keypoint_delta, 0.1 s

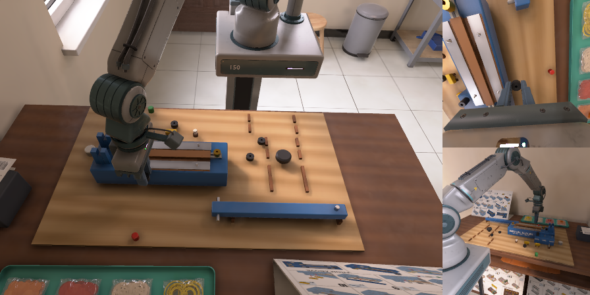R -158 544 360, 0 100 0, -13 0 -99, 20. Base. Camera 646, 2 77 63, 100 -3 0

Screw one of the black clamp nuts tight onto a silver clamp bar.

R491488526487501491514501511 B500500500
